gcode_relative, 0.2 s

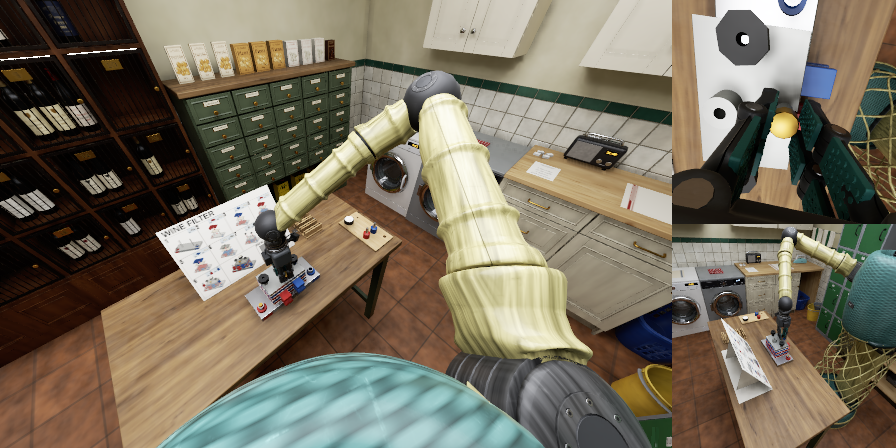R 597 -32 146, 0 1 -100, -98 -21 0, 22. Base. Camera 125 -32 813, 66 -27 -70, -38 -92 0

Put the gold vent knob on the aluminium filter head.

G91 G1 X0.0 Y0.0 Z-0.5 A0.0 B0.0 C-0.3 S37.1
